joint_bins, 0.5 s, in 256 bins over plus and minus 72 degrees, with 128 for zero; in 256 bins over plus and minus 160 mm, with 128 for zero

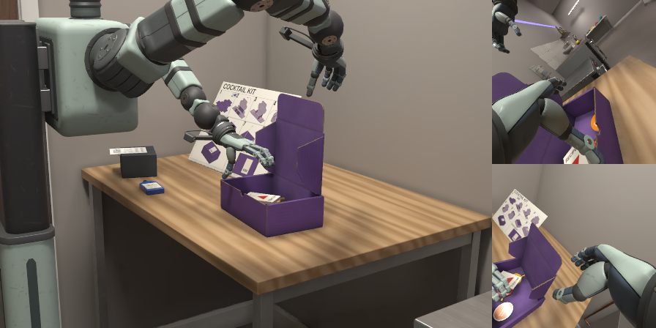R joints 143 52 38 108 19 -19 -41, 529 -165 1115, -4 42 -90, 89 42 16, 60, tips 13 3 104, 18 75 105, 4 76 105, -11 76 102. L joints 95 34 46 113 -10 6 -92, 424 -15 886, 4 -38 -92, -38 85 -37, 81, tips 13 31 89, 18 -110 89, 3 -111 91, -11 -110 88. Torso joints 760. Base. Camera -290 -1358 1307, 45 86 -25, 88 -47 1

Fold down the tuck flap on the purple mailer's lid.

107 91 140 104 125 145 155 154 128 130 128 128 126 128 128 125 128 128 126 128 111 133 135 121 108 131 140 255 128 128 128 128 128 128 128 128 128 128 128 128 128 128 128 128
